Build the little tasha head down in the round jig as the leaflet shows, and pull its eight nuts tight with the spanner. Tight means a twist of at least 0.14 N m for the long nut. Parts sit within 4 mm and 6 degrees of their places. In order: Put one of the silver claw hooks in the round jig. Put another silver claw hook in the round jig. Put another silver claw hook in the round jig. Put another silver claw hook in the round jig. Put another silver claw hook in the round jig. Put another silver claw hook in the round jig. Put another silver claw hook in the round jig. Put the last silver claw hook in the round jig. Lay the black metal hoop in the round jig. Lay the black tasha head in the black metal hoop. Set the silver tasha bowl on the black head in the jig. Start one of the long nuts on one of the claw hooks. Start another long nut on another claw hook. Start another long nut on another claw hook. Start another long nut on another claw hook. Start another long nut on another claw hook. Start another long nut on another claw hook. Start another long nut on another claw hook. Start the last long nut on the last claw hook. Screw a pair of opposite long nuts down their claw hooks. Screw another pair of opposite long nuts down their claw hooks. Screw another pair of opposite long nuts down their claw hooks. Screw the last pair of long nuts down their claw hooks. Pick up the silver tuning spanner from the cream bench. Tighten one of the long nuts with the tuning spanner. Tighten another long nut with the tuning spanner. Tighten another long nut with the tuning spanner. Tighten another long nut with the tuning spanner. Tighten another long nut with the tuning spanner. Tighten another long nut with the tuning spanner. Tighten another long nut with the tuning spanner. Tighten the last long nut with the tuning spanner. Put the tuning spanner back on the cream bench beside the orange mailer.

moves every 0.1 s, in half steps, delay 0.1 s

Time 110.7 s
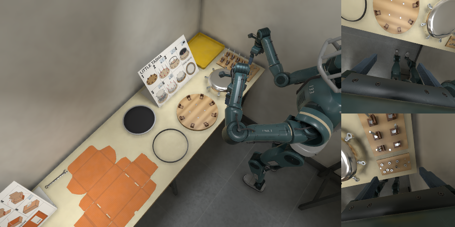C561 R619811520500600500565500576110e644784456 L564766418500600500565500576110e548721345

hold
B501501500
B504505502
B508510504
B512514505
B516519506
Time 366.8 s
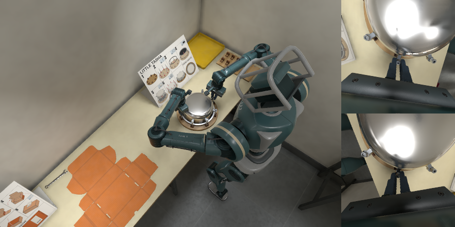C561 R545821451497600502426496568010e612761488 L494821425504600499546498411011e466751356

R498502503497608505500 L500500500503598499500e499490502
R498502503498608503500 L502500501503598499500
R498502503498608503500e503518495 L502500501504598498500
R498502503498608503500 L500500500504596498500
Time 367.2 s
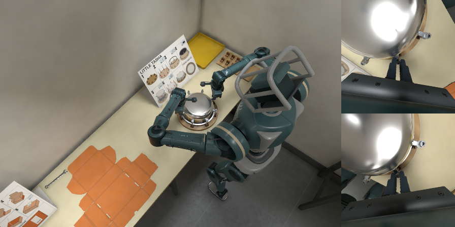C561 R545821451496600502500498600010e613766487 L494821425503600499473500404011e466749356

R498502503498606503500 L500500500504596498500
R498502503496608502500 L500502500504598498500
R499502504495608504500 L500502500504598498500e501492506
R498502506498600503510 L501502498503592499510
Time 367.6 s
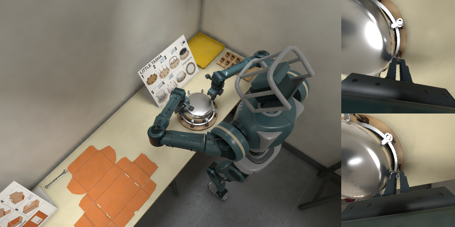C561 R545821451496600501573502569010e614771485 L494821425504600499415503447011e466749356

R498502506499564502508 L501502498503558499508
L500500500
R500500500502504501500
R500500500
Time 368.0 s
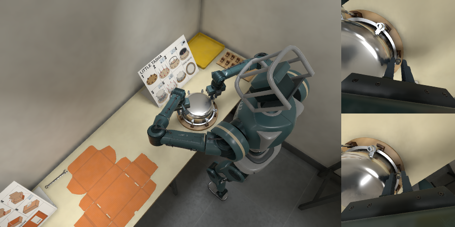C561 R545821451496600502593503536018e615774483 L494821425504600499402504479018e466748356

hold
hold
R500484500498488496500 L503484499502488504500
R499472502496474492500 L504470498503470507500
R493478507497442493500 L506476494501438506500
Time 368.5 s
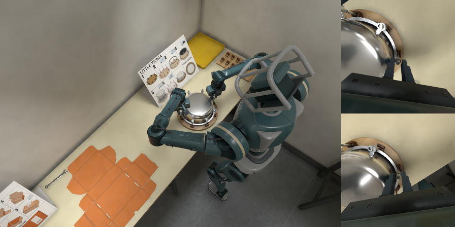C561 R545820451497600502592502539018e614774484 L494820425503600500403503476019e465748356

R485492512499412497500e486470510 L511492491500408500500
R482498512498398499500 L515500488500394500500
R483498515500394500500 L516498487500390500500e499502494
R486498514500394500500 L513498487500388500500e499500494
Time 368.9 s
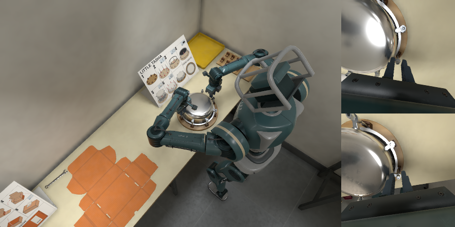C561 R542817454500600500555500584018e611768485 L496817423500600501435501424019e465748355

R486498517500392500500 L512498486501388498500e500506493
R485498516500392500500 L513498484501388498500e499508490
R486498514500394500500 L513498484499388497500e500506493
R486498514500392500500 L513498487498388499500e499504494
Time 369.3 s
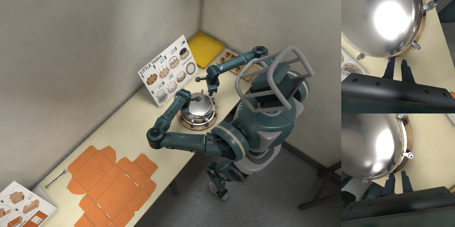C561 R539817457499600500476500597018e609763486 L499817419500600502515501401019e465748353

R483498515500392500500 L515500488500390500500
R483498515500394500500 L515498488500390500500
R482498512500394500500 L516498487499388497500
R481498511502392501500 L518498488501388498500e501508496
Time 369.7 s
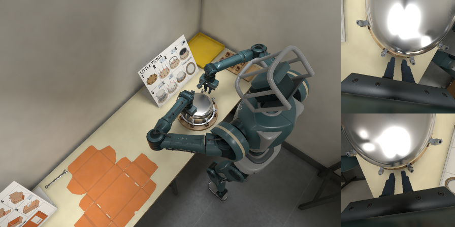C561 R535816460500600500413500549018e606760487 L502816417500600501584501446019e465750351

R481498511500392500500 L518500491500388500500e500506500
R481498514500392500500 L517498489500388500500e501510498
R481498514500394500500 L515498488499388497500e502512497
R485498512500400500500 L516500487499390497500e501508496
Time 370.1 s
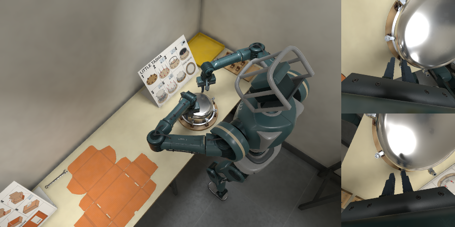C561 R531816463500600500405500469018e603757486 L506816414500600501596500528019e465752351

R487498513500410500500 L515500488500392500500
R489504509500434500500 L515498488500394500500
R494510506499458502500 L512500489501404498500
R498508503499480502500 L508504491501428498500
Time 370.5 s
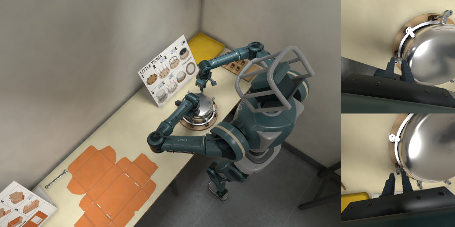C561 R528816465500600500443500418018e600755486 L510815411500600501544499590019e465755350

L506510494500454500500
R500502500 L504508498500478500500
hold
L500500500
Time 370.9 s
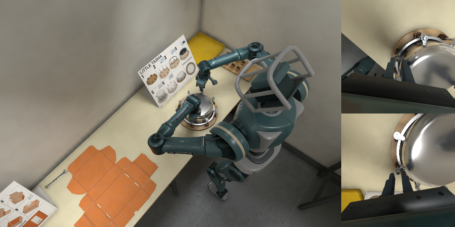C561 R527817466499600500451499413018e601755486 L511817410500600501507499600019e466757349

hold
R501502498 L500502500
R501512498501500498500 L498514499499500502500
R503522499501500498482 L498524496497498501482
R501516498 L499518497
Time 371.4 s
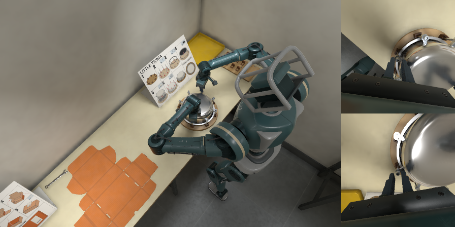C561 R528818466500600500451500413018e600756485 L511818410500600501507499600019e466758349

L500506500500500500500
hold
hold
hold
R500500500502548501500e500496500 L500502500500548500500e498488503
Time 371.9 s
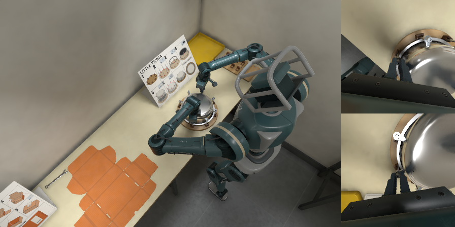C561 R528820465500600500451500413010e600757485 L511820410500600500506500600011e466759349

R500500500502596501500 L500502500500596500500
R499500502500610500500 L500502500500610500500
R499500502500612500500 L500502500500612500500
R500500500502614501500 L500502500500614500500e498484506
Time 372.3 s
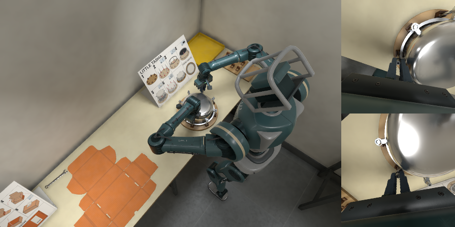C561 R528820465500600500412500453010e601758485 L511820410500600501559500581011e466757349

R500500500502614501500e503508499 L500502500500612500500
R499500502502614501500 L500502500499612502500
R499500502500614500500 L500502500499612502500
R500500500500614500500 L500502500498612499500
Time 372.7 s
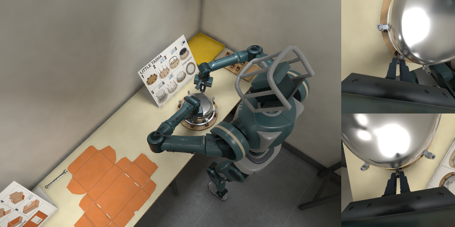C561 R528820465500600501408500538010e601761485 L511820410500600501600500508011e465753350

R500500500502614501500 L500502500498612499500e498482506
R500500500502614501500 L500502500499612502500
R500500500502612501500e502510497 L500502500499612502500
R500500500500614500500 L500502500500612500500
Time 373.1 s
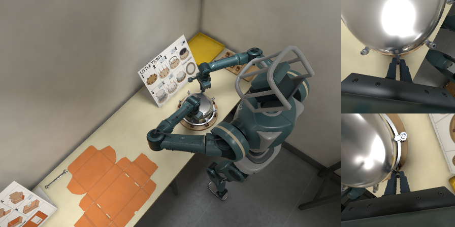C561 R528820465500600501469499595010e601765484 L511820410500600500571500430011e465750352

R499500502500614500500 L500502500500610500500
R500500500502614501500 L500502500500612500500
R500500500502612501500e501514496 L500502500500612500500e499484504
R500500500502612501500 L500502500500612500500
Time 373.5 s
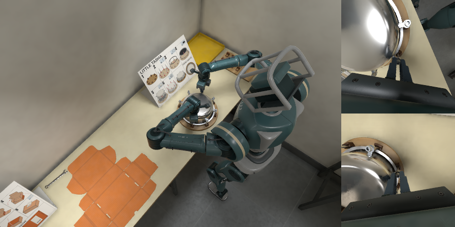C561 R528821465500600501553499585010e602768482 L511820410500600500494500400011e465748352

R499500502502614501500 L500502500500612500500
R499500502501614503500 L500502500500612500500
R500500500501614503500e498518492 L500502500500612500500
R500500500500612500500 L500502500500612500500e502484508
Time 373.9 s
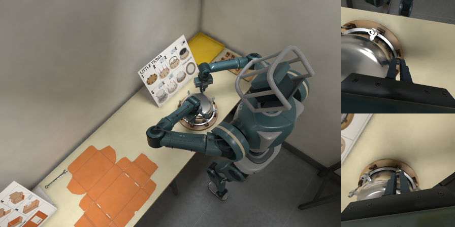C561 R528821466500600501599500514010e602772481 L511820409500600500420500440011e465745353

R500500500500614500500 L502502501500612500500
R500500500502614501500 L502502501500612500500
R498500499502604501510 L500502500500604500510
R499500502502566501508e500510493 L500502500500564500508
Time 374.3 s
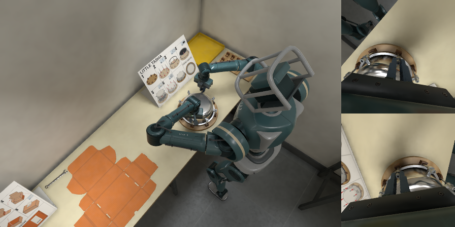C561 R528821465500600501575500433010e602777478 L511820409500600500402500520011e465742354

L501500503500522500500
R500500500500504500500
L500500500
hold
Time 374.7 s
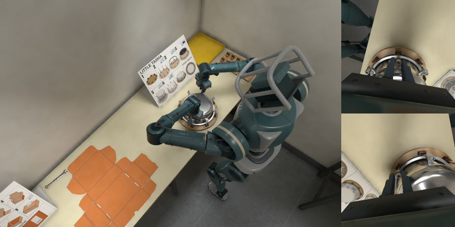C561 R528821466500600501552501414018e601778477 L511821410500600500412500548019e465741355

hold
hold
R500500500500450500500 L500500500500450500500
R500500500500402500500 L500500500502402501500e499504497
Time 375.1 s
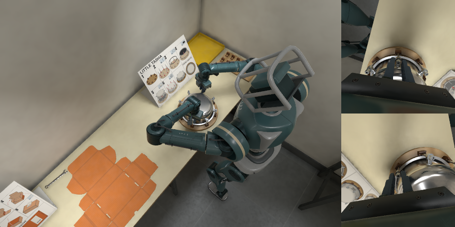C561 R528821465500600501556501417018e601778477 L511821410500600500410500543019e465741355

R500500500500388500500 L500500500502388501500
R500500500498388499500e501474513 L500500500501388498500
R500500500498388499500 L498500499501386498500
R500500500498386499500 L498500499500386500500
